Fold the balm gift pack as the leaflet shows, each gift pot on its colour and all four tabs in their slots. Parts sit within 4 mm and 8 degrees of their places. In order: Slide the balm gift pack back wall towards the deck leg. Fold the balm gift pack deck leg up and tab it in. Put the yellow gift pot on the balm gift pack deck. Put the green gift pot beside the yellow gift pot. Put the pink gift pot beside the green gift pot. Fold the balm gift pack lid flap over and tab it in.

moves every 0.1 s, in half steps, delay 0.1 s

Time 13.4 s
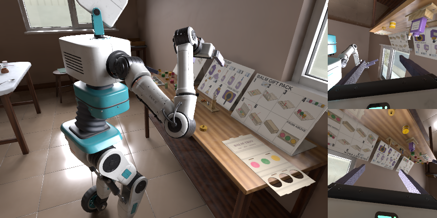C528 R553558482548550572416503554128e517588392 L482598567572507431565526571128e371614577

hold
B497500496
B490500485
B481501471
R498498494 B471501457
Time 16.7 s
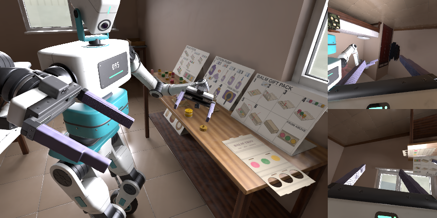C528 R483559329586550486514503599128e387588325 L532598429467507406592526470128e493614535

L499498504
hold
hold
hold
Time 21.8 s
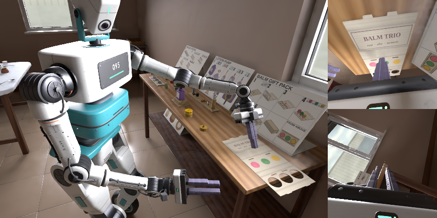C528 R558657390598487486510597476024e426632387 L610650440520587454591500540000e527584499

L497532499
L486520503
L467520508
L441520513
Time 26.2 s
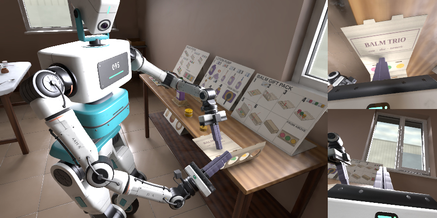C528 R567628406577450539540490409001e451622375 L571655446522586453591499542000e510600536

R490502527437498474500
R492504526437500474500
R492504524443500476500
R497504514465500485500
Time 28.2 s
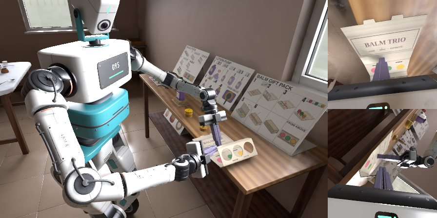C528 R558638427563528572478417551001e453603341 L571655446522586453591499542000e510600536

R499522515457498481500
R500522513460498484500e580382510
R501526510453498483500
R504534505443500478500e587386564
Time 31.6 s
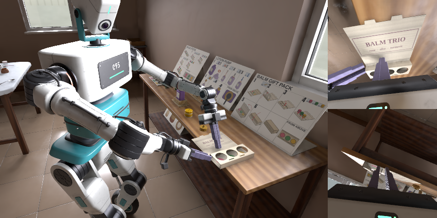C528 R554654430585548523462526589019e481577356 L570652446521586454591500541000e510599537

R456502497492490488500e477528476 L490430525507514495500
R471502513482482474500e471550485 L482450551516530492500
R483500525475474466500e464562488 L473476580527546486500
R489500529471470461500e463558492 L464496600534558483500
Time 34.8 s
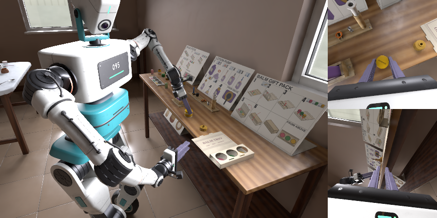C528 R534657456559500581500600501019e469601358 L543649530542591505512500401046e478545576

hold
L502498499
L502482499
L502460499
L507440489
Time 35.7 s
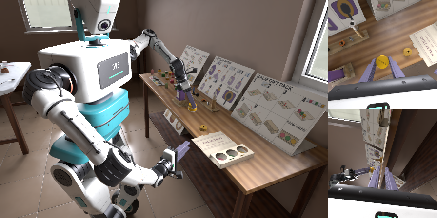C528 R534657456559500581500600501019e469601358 L549634520541591505510500401046e479546576

L568498386500504500500e601638438
L567498385501504497500
L567498385501506497500
L565500385499506498500
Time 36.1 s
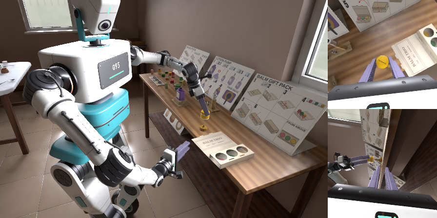C528 R534657456559500581500600500019e469601358 L564634495541591503507501400046e500575563

L567500385499506498500
L567500385499506498500
L565500385499506498500
L567498385497506499500
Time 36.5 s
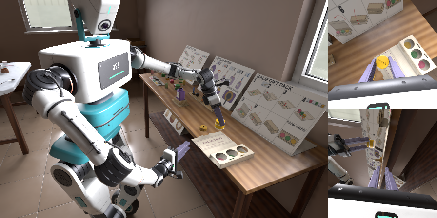C528 R534657456559500581500600500019e469601358 L579634470541591502502501400046e517587538

L567498385497506499500e540490388
L564500388499506496500
L559504398499506496500
L543520429
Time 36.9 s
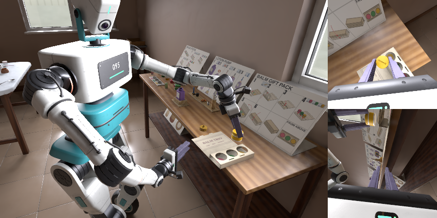C528 R534657456559500581500600501019e469601358 L592633445541591500498501400046e526585512

L525532463
L512534487
L504526499499502498500
L501514502
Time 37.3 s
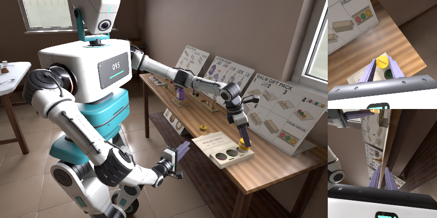C528 R534657456559500581500600501019e469601358 L597639437541591499497501400046e527585499

hold
hold
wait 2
L497506503
L493514505
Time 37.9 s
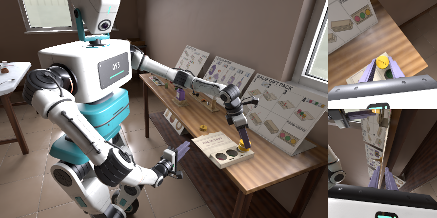C528 R534657456559500581500600501019e469601358 L597640438542591499496501400046e527586500

L495526504
L498532501
L499528498
L500522500500500500512
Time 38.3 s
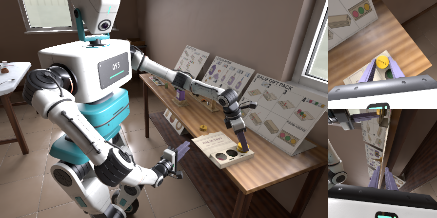C528 R534657456559500581500600501019e469601358 L596646438542591499496501400046e526588501

hold
L500504500
hold
hold
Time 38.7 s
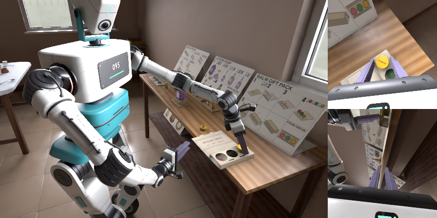C528 R534657456559500581500600501019e469601358 L596648438542591499496500400058e525590500

hold
L500494500
L500468500
L499436504
L495410517e516464522
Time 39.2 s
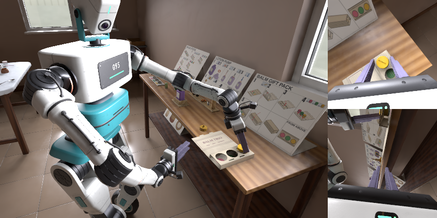C528 R534657456559500581500600501019e469601358 L596644438542591499496500400058e525589501

L489400534500498500500e516460539
L479414567500492500500
L469438598500486500500
L462468620502482499500
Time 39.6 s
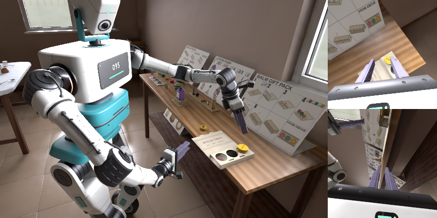C528 R534657456559500581500600501019e469601358 L593624449543590500500500400058e528582510

L458490632502480499500
L457500634502480499500
L457502634503482501500e451490611
L457502634503482501500e444480609
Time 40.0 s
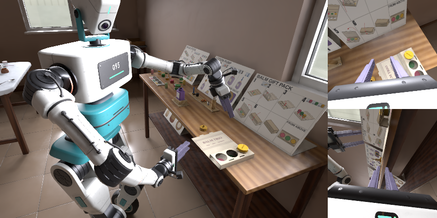C528 R534657456559500581500600501019e469601358 L584621477544590507514501401058e521583533

L455502635502480499500e434472607
L455504635500482500500
L456502633500482500500
L456500633502482499500
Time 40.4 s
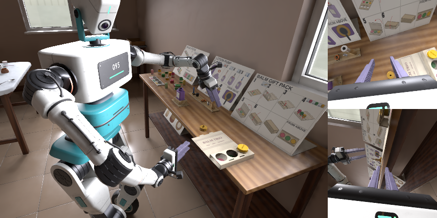C528 R534657456559500581500600501019e469601358 L575621507544589513527500404058e507576557

L456500633502482499500
L456500633502482499500
L457500630502482499522
L457500630500482500500e413386518
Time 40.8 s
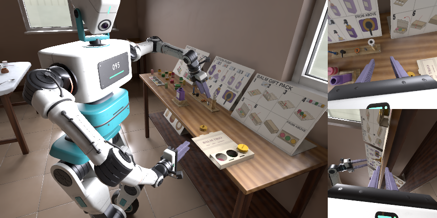C528 R534657456559500581500600501019e469601358 L565621536543588520540501408058e486556574

L456500633500482500500e415404507
L457498634502482499500
L456498633502482499500
L456500631502482499500
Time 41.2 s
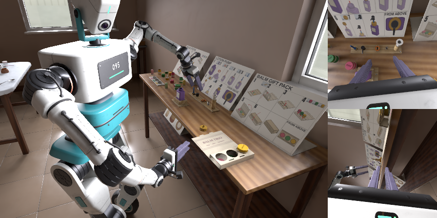C528 R534657456559500581500600501019e469601358 L556621565540588526552501415080e468534576

L456500633502482499500
L456500633501482497500
L456498631501482497500
L456498631502484499500
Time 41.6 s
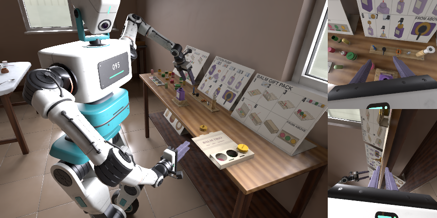C528 R534657456559500581500600501019e469601358 L546621595538587531563500423080e457525574

L456500631502482499500
L456506631501478497500
L459512627501478497500
L466528606502484499500
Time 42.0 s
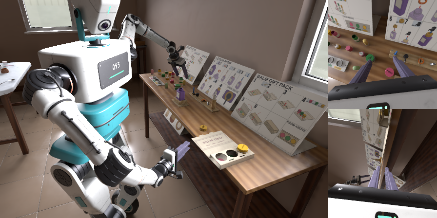C528 R534657456559500581500600501019e469601358 L536622624534586537574499433080e453525574

L474548582502490499500
L482568555
L489578534
L495566517
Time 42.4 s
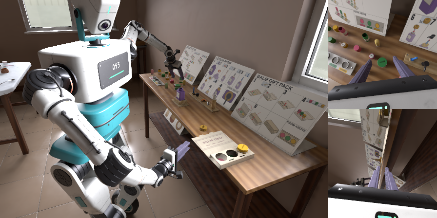C528 R534657456559500581500600500019e469601358 L531636641532586539578499438080e458536578

L498544505
L498522501
L500508500501498502500
hold
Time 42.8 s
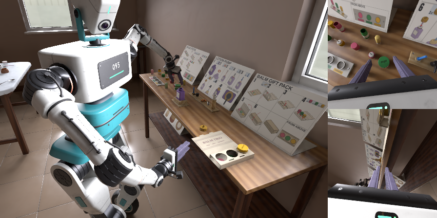C528 R534657456559500581500600500019e469601358 L531642642532586540578500438080e460539579

L502500499500500500500
hold
hold
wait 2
L501514497
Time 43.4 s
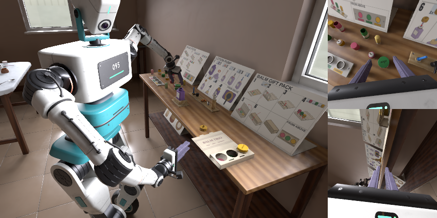C528 R534657456559500581500600501019e469601358 L531642642532586540578500438080e461539579

L501528497
L504532499
L504526499500500500460
L502514499500500500460
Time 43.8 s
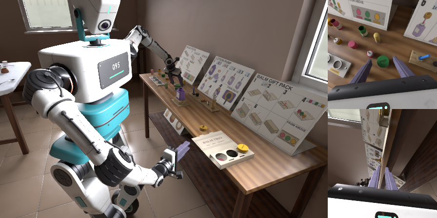C528 R534657456559500581500600501019e469601358 L531647641532586540578500438080e463541579

L500504500500500500460
L500500500500500500460
hold
hold
